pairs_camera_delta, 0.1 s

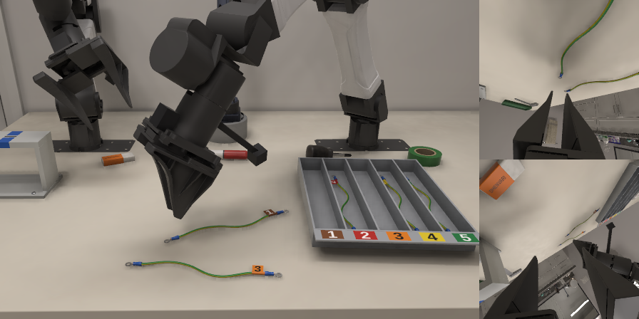R -227 -81 737, 46 84 -27, 88 -48 -1, 75. L -84 64 582, -51 86 7, 48 36 -80, 22. Camera 344, 0 -92 -40

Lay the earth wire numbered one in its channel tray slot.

L: position x=-3 y=+10 z=+3 rotation rx=+0.1 ry=+1.3 rz=+0.2
